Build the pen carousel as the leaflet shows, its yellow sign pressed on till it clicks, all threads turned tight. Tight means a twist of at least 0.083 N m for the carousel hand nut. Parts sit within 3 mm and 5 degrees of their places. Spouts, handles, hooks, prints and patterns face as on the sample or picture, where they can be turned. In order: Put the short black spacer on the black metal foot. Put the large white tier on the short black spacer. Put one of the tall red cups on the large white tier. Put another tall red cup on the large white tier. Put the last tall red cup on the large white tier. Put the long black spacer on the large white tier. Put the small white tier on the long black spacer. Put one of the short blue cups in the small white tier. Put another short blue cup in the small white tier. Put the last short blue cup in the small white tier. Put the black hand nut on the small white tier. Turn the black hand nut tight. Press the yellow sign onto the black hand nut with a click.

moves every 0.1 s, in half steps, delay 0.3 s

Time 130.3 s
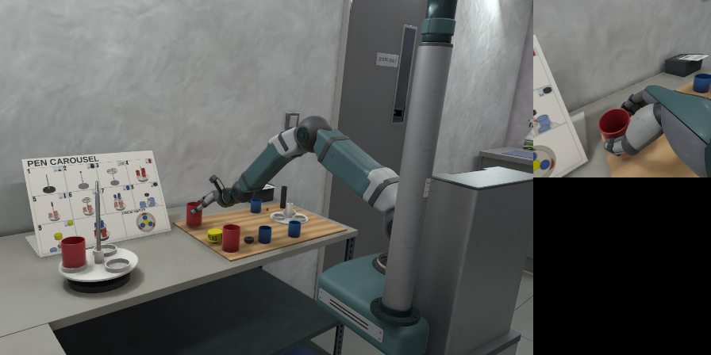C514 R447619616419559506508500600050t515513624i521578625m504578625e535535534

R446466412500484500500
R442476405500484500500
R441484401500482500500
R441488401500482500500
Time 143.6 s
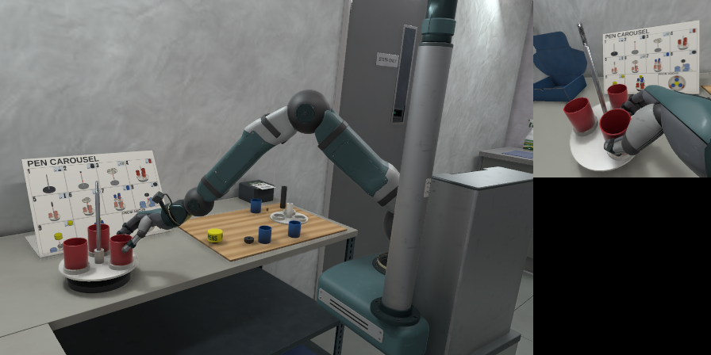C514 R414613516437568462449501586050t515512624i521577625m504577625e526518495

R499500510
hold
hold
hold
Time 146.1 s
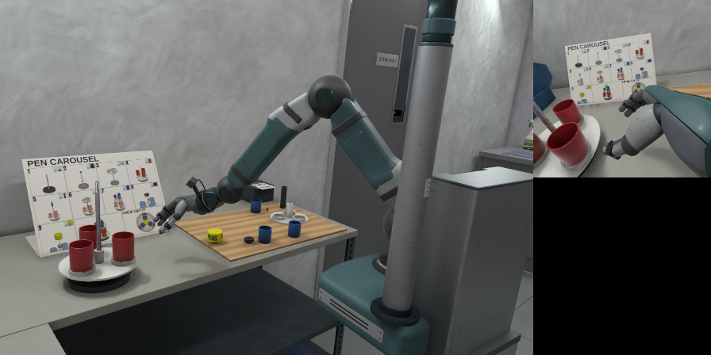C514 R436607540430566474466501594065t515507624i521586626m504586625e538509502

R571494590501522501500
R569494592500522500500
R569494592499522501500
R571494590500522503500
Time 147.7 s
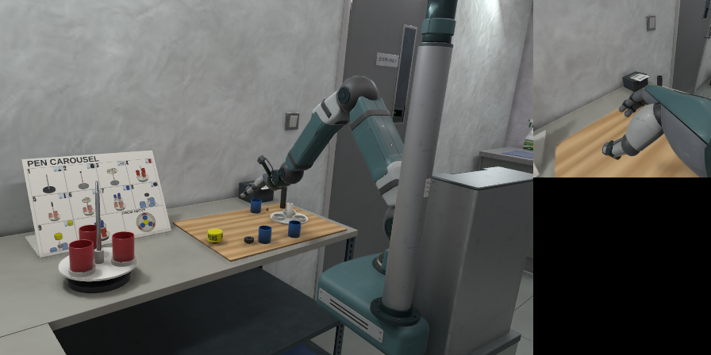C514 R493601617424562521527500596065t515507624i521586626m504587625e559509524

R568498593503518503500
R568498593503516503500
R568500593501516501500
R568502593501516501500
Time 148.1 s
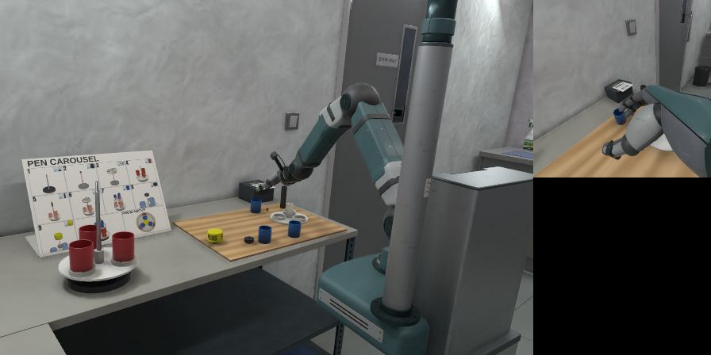C514 R507601637427561531539500592065t515507624i521586626m504587625e563514532

R567502592501514501500
R565506593501514501500
R561508592503512503500
R554512585503510503500
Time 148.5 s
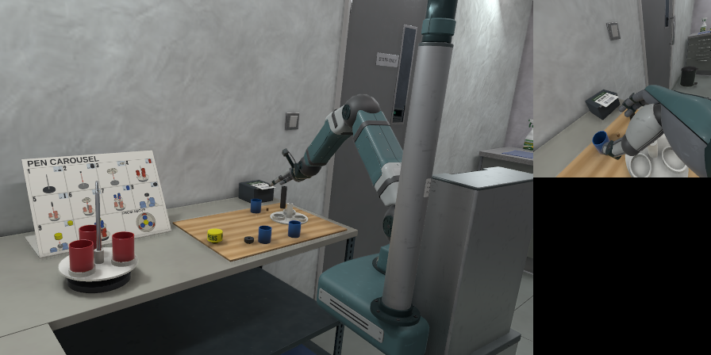C514 R521601657430559540549500587065t515507624i521586626m504587625e567522541

R542516574501508501500
R523524554501504501500
R509528534
R501518516
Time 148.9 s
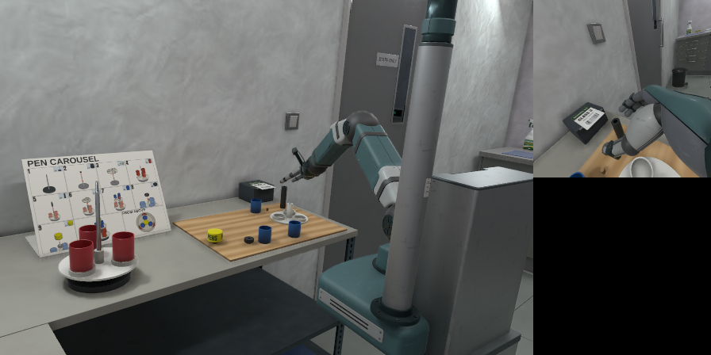C514 R533602677433558546557500582065t515507624i521586626m504587625e570534551

hold
hold
R500500500500500500500
hold
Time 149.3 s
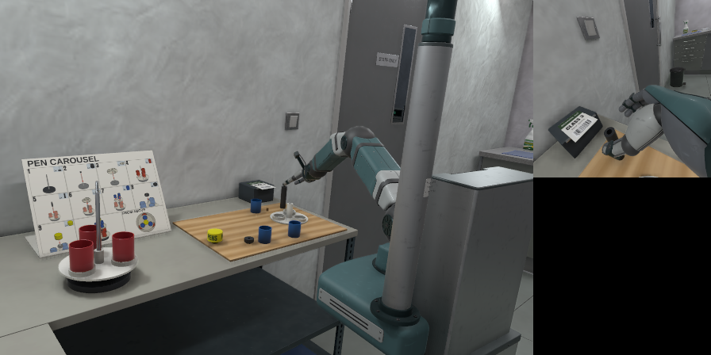C514 R535607685434558548559500581065t515507624i521586626m504587625e571544556

R499502501t500505500i500496500m500495500
R493514504
R486530508500498500500i500496500m500495500
R482540513t500504500i500495500m500495500
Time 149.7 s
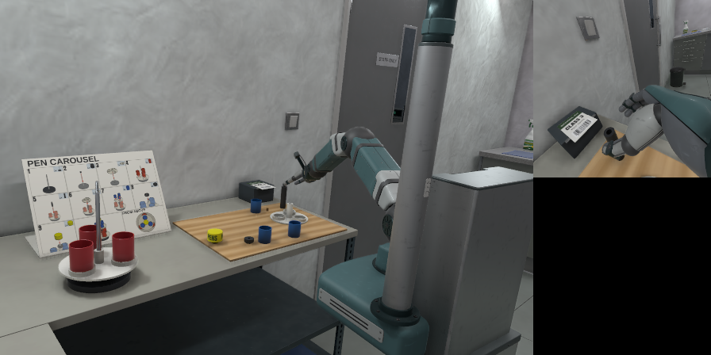C514 R535607685434558548559500581065t515507624i521586626m504586625e571544556

R483538514t500504500i500495500m500495500
R486534511501498501500t500504500i500495500m500495500
R489526508t500504500i500495500m500495500
R493516504t500504500i500494500m500495500
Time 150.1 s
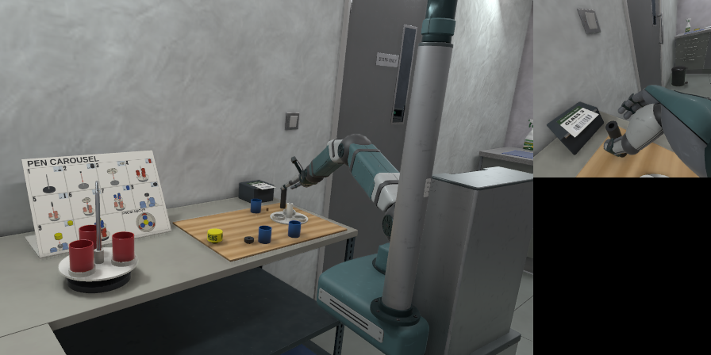C514 R532614687433558547558500582053t515513625i521580626m504579625e569549558

Rt500504500i500494500m500495500
Rt500504500i500494500m500495500
Rt500505500i500494500m500495500
Rt500505500i500494500m500495500
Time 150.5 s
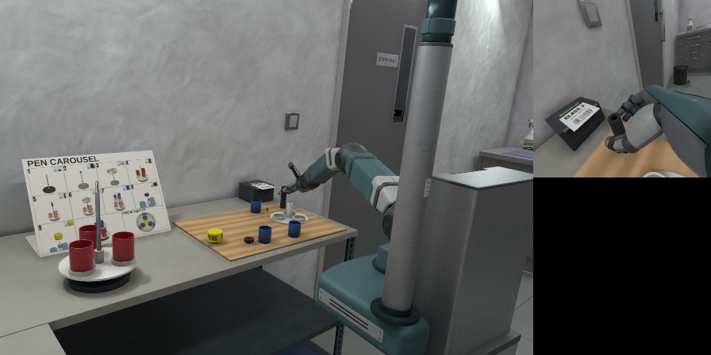C514 R530619688433557547557500582041t515517625i521573626m504573625e568556560

Rt500505500i500494500m500495500
Rt500505500i500494500m500495500
Rt500505500i500494500m500495500
Rt500505500i500494500m500495500
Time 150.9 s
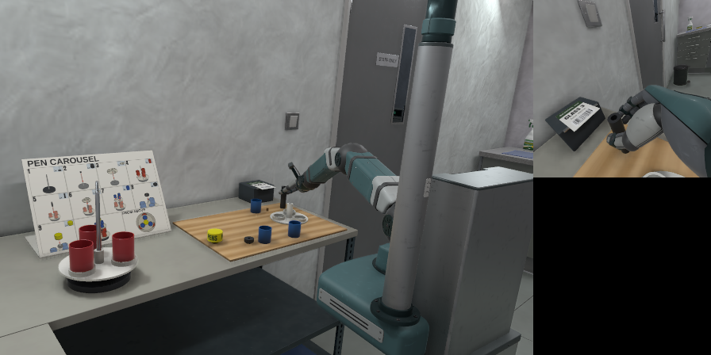C514 R530619688433557547557500582029t515523625i521566626m504567625e568556560

Rt500503500i500498500m500495500
Rt500501499i500499499
Rt500507498i500494498m500499499
Rt501512497i499491497m500498498
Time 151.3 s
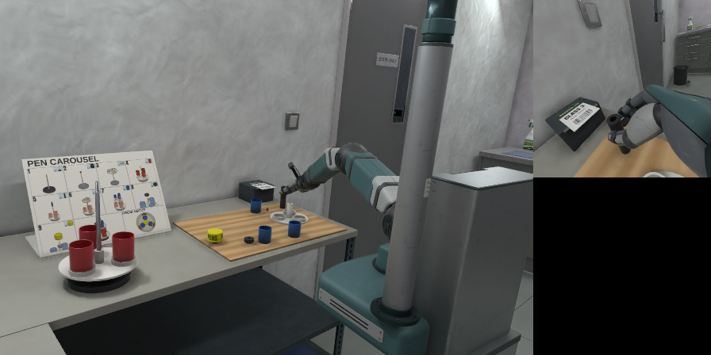C514 R530618688433557547557500582020t515527625i521561626m504561626e568556560

R499498501
R499490501
R500478500
R501464499
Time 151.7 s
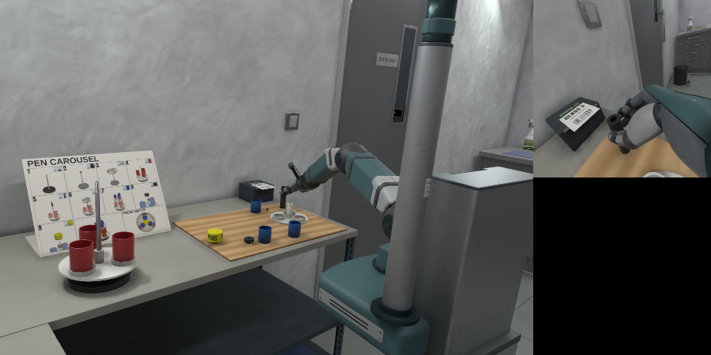C514 R530618688433557547557500582018t515527624i521559626m504560625e568556560

R500454497
R493442490500498500500t501512497m501497499
R483436477499496499500
R466434458499494499500t502512497
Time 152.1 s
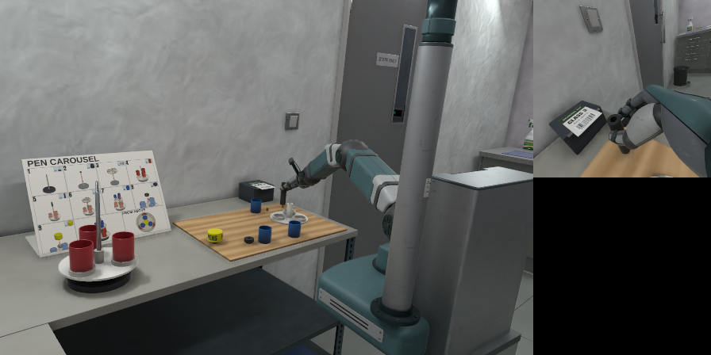C514 R530613688433557547557500582018t515527624i521559626m504560625e568554559

R452438441500492500500i500491497
R445444428500490500500t502513497
R441450424500488500500t502514496i499490497m500496498
R436456419500488500500i499490497
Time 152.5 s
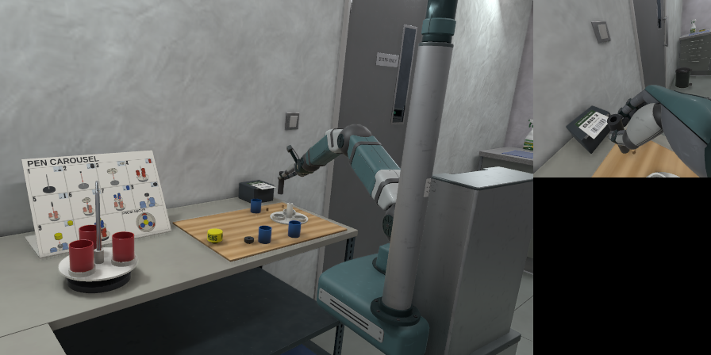C514 R525600682431557545555500584018t515528624i521559626m504561625e568542555

R433460419500488500500
R435464418499486499500
R435466418499486499500
R432468418499486501500
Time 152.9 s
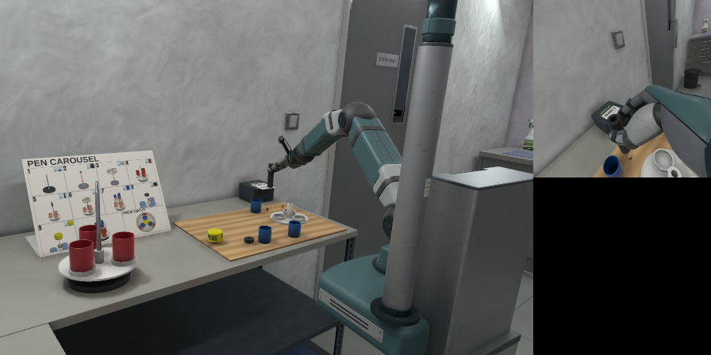C514 R513589665428557539548500588017t515528624i521560626m504560625e565526544

R431468417499486501500
R433470417500484500500
R433470417500484500500
R433472417500484500500
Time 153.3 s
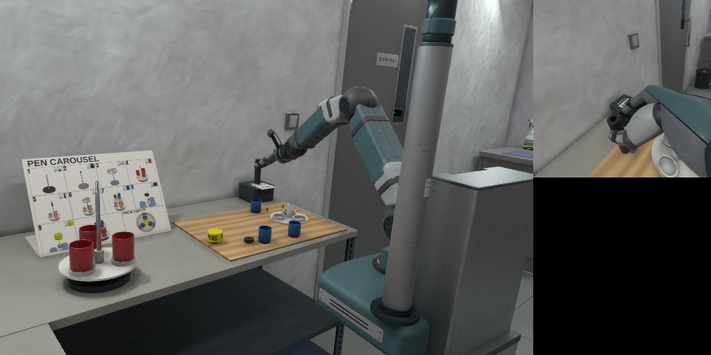C514 R500582648424557532539500592017t515528624i521560626m504560625e562515534

R431472417499484499500
R431474417499484499500
R432474415500484500500
R432472415500484500500
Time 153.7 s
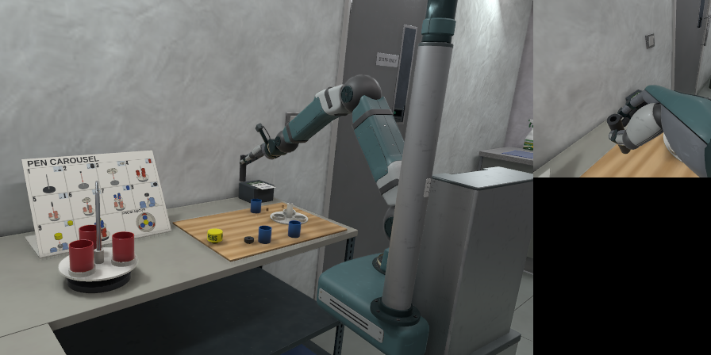C514 R486576630422557524529499596017t515528624i521560626m504560625e561508523

R432470415500482500500
R432472415500482500500
R432474415499482501500
R432474415499482501500
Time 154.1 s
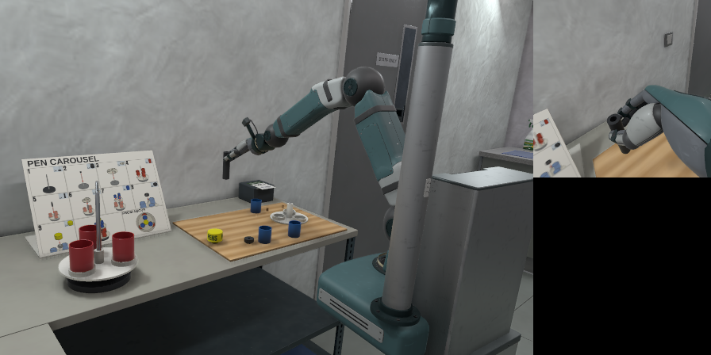C514 R472570612419557514517500599017t515528624i521560626m504560625e560504515

R432474415500482500500
R432472415500482500500
R432472415500482500500
R432472415500482500500
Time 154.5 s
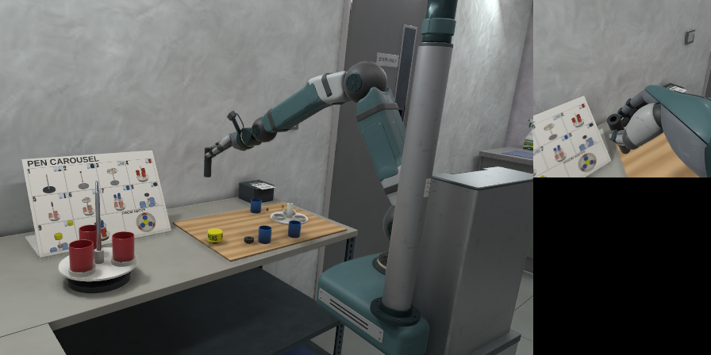C514 R458565594418557504504500600017t515528624i521560626m504560625e559501507

R433474414500482500500t503514497i499489496m500496499
R433474414500482500500
R433474414500482500500
R432476415499482501500
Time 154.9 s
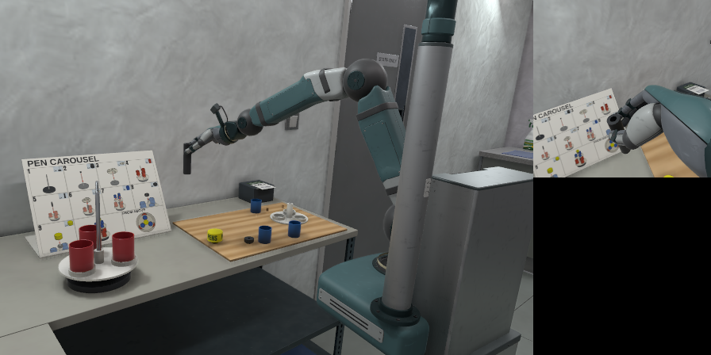C514 R444559576419558493491500600017t515528624i521560626m504560625e557500502

R433478414499482501500
R433478414500482500500
R433480414500482500500
R432482415500482500500
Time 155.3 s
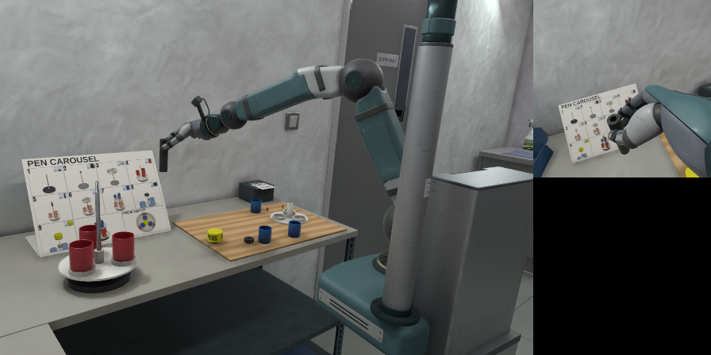C514 R430554558420557482478500598017t516528625i521559626m504560625e554500498

R432482412499484501500
R433488414499484501500
R438490418500484500500
R443498427500486500500
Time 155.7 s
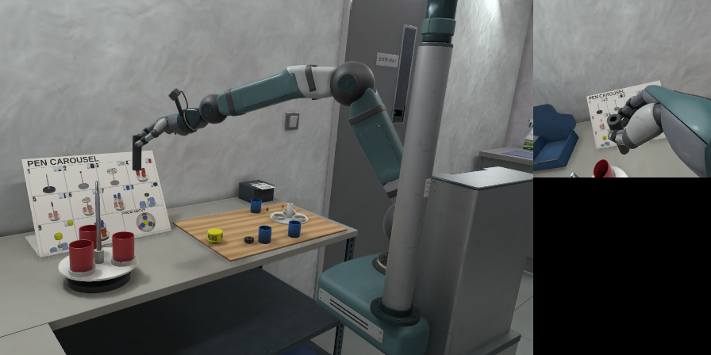C514 R416550540423558472466500594017t516528625i521559626m504560625e548502495

R452504438500488500500
R463508452499492501500
R475510466499494501500
R489506480
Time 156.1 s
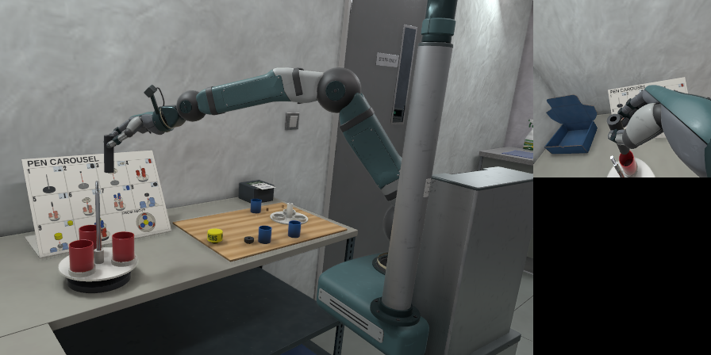C514 R403548523427558464456500590017t516528625i521559626m504560625e541506493

hold
hold
hold
R501508504501500499500
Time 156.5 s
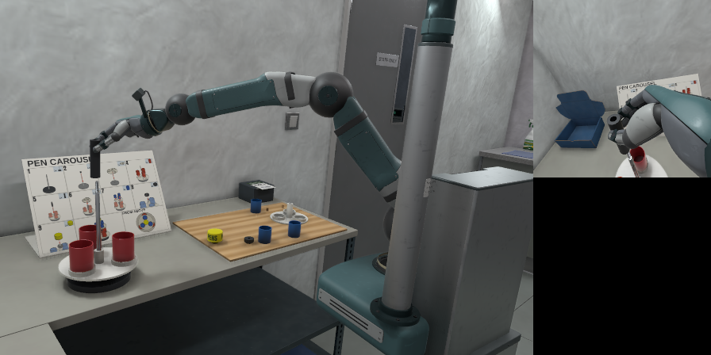C514 R399550517428557461453500588017t516528625i521559626m504560625e536508492

R501514507500500497500
R503518506500500497500
R501518501
R500522500
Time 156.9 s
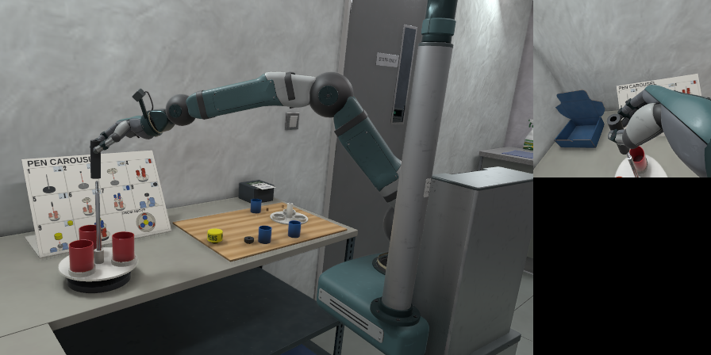C514 R399551517428558461453500588017t516528625i521559626m504560625e536508492

R500528500t501514496m500497499
R501530501
R501530501
R501532501
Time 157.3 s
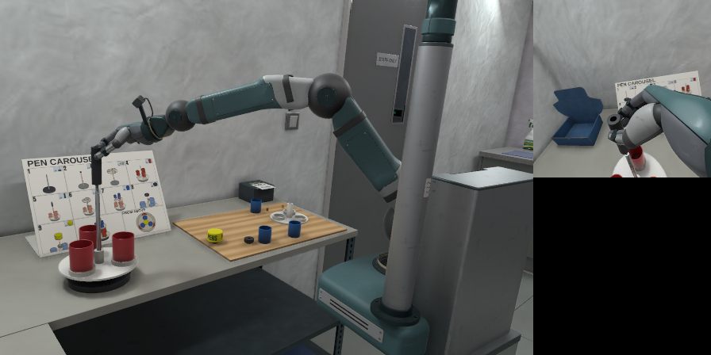C514 R399556518429559461453501588017t516528625i521559626m504560625e536509492

R500534500
R500546500
R500560500
R500576500
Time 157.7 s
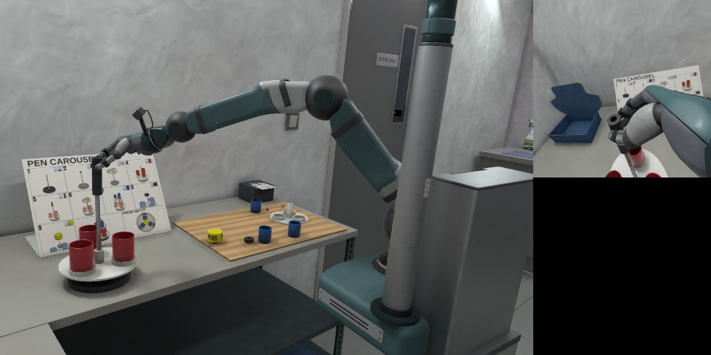C514 R399562518429559461453501588017t515528624i521559626m504560625e534510492

R500586500
R501590501
R501588501
R501578501
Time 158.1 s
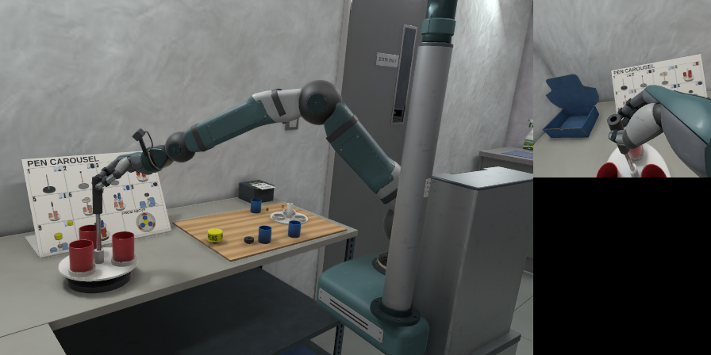C514 R399577518429559461453501588017t515528624i521559626m504560625e531513493

R500564500
R501546501
R501532501
R501516501
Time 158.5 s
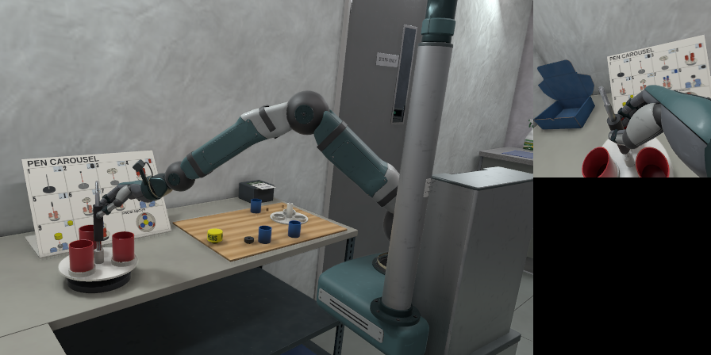C514 R399594518429559461453501588017t515528624i521559626m504560625e525519495

hold
hold
Rt501512497i500492497
Rt500504499i500497499m500499499
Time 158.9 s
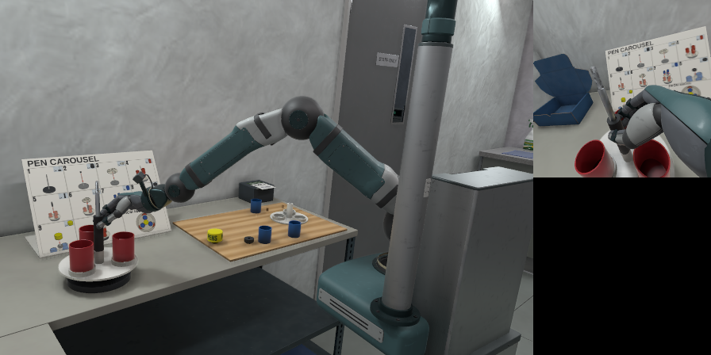C514 R399600518429559461453501588017t515528624i521559626m504560625e522522495

Rt500499500i500501500m500501500
Rt500497500i499503500m500503500
Rt500495500i500505500m500505500
Rt500485499i500519499m500516500
Rt500487500i500518500m500518500
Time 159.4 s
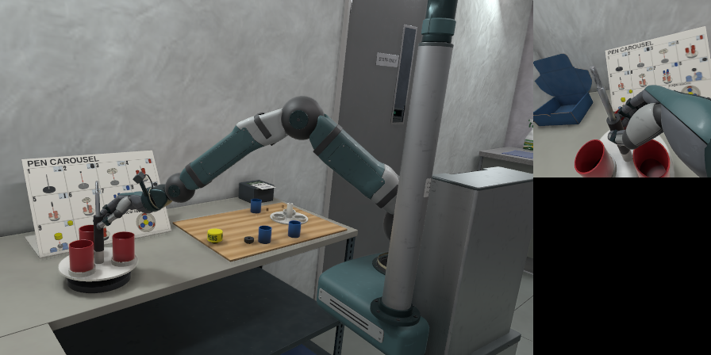C514 R399600518429559461453501588020t516526625i521561626m504561625e522522495

Rt500492500m500513500
Ri500504500
hold
Rt500501500
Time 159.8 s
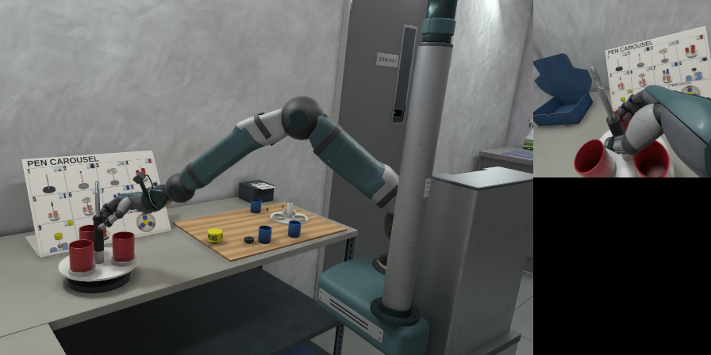C514 R399600518429559461453501588050t516513624i521579626m504578625e522522495

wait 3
R517492508500502500500
R535486518500504500500
R551482531500506500500
R562484542499510499500
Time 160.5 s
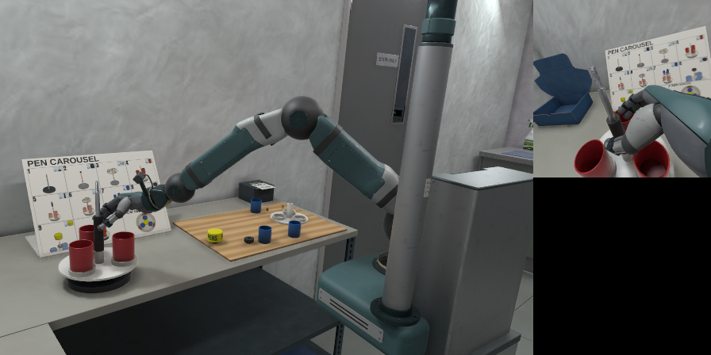C514 R399600518429559461453501588052t515513624i521580626m504580625e522522495

R572488552499512499500
R581492561500514500500
R582494568501514499500
R583498569501516499500
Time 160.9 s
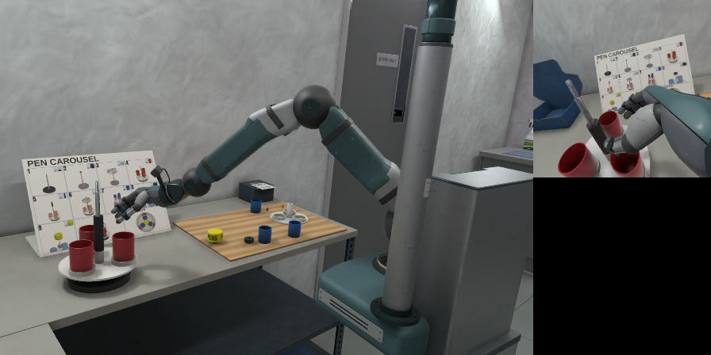C514 R411597526427559465458501591052t515513624i521580626m504580625e529516497

R582502571501516499500
R582502571500516500500
R581502572500518500500
R581504572500518497500
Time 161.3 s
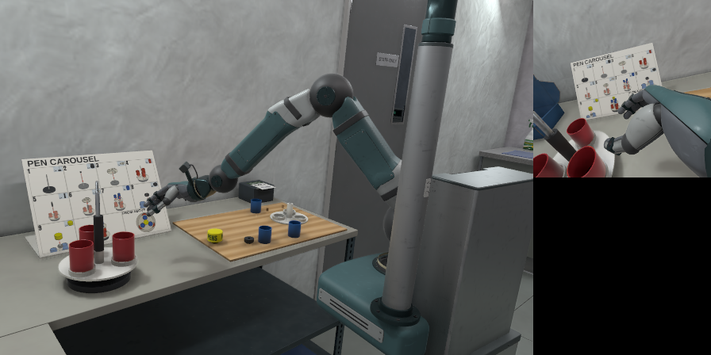C514 R428596540424559474468501595052t515513624i521580626m504580625e538509500

R581506572500518497500
R582506573500518500500
R581508575500520500500
R581508575501520499500
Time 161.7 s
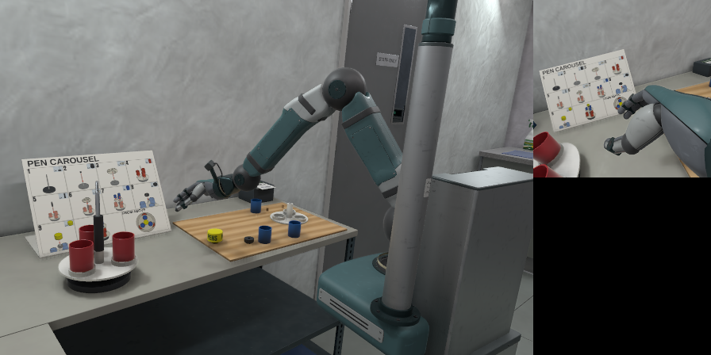C514 R446597555421560484481501598052t515513624i521580626m504580625e546505503

R581508575501520499500
R581508575501520499500
R581508575500520500500
R581508575499520499500
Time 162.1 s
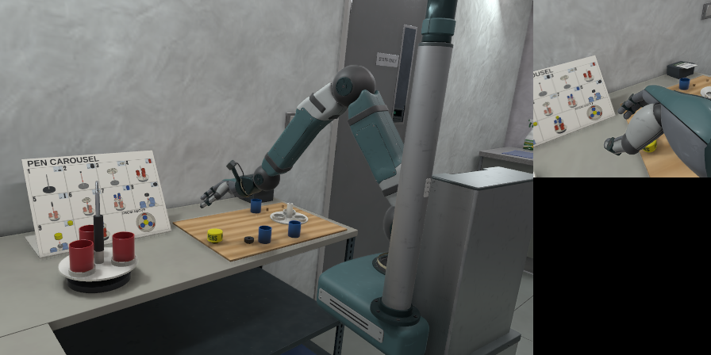C514 R462598571420560495495501600052t515513624i521580626m504580625e552503507

R581508575499520499500
R582510576501520499500
R582510573501520499500
R582508573500520500500
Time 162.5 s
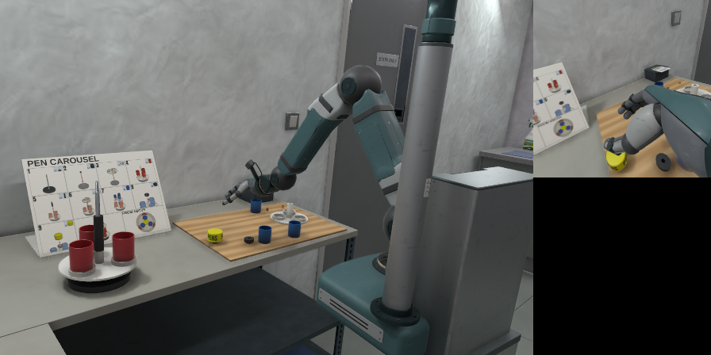C514 R479600587420560507510501600052t515513624i521580626m504580625e557503511

R582508576500520500500
R581510575500520500500
R581512575501520499500
R582510576501520499500
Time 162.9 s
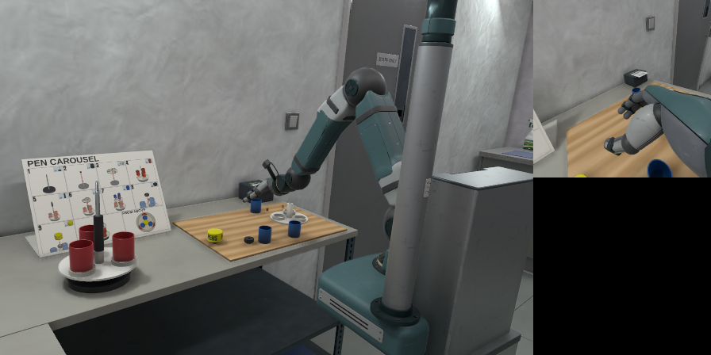C514 R496602603423560519524501597052t515513624i521580626m504580625e561504517

R582512576499518499500
R579512576499518499500
R579514576501518499500
R579514576501518499500
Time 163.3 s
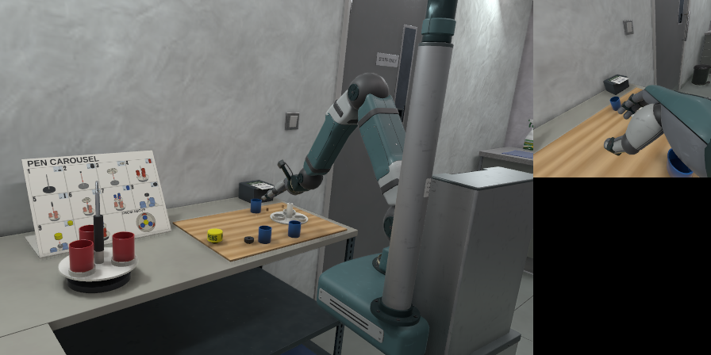C514 R512604619426561530538500593052t515513624i521580626m504580625e565507524

R576518576500516500500
R572520575500514500500
R562522568501512499500
R550526558501510499500
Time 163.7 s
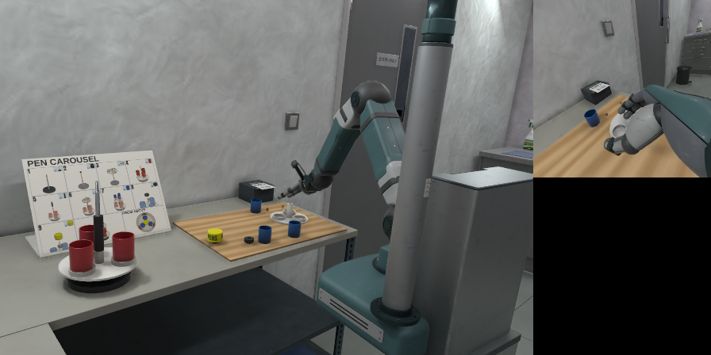C514 R528607635431561539549500587052t515513624i521580626m504580625e569511532

R530528544
R510528530
R503518514
hold
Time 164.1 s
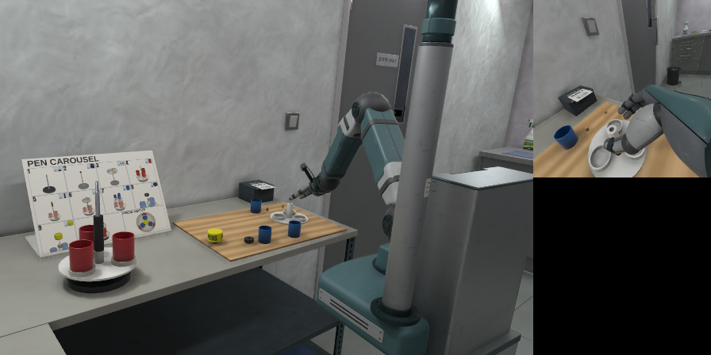C514 R540613649435561544556500583052t515513624i521580626m504580625e573519540

hold
hold
R493514504t500505500i500495500m500495500
R484528510500498500500
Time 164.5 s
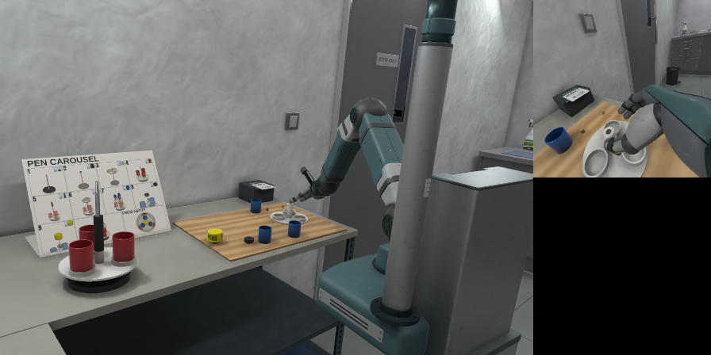C514 R540616652435561545556500583052t515513624i521580626m504580625e572523544

R482536513t500505500i500495500m500495500
R483534511500498500500t500504500i500494500m500495500
R484530510500498500500t500504500i500494500m500495500
R486524508t500504500i500494500m500495500
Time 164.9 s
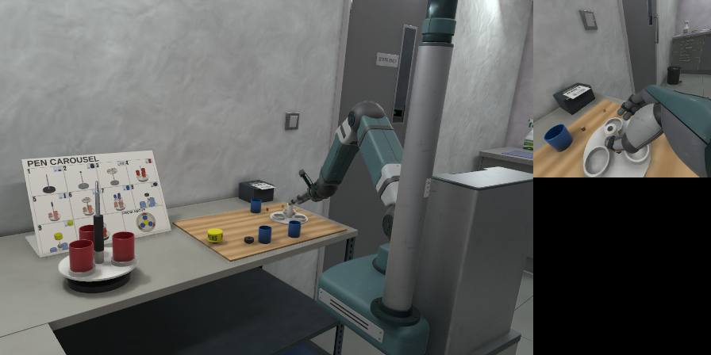C514 R538619653435561544556500583044t516517624i521576626m504576625e572525545

R493514504t499504500i500494500m500495500
R497504500t499504500i500494500m500495500
R500500500500500500500t500505500i500494500m500495500
R500500500t500505500i500494500m500495500
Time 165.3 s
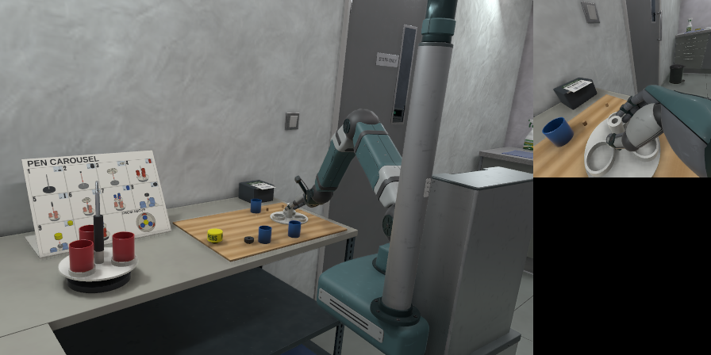C514 R535625655434561543554500584033t516522625i521569626m504570625e570531549

Rt500505500i500494500m500495500
Rt500502500i500498500m500495500
Rt500500499i500499499m500494500
Rm500494500
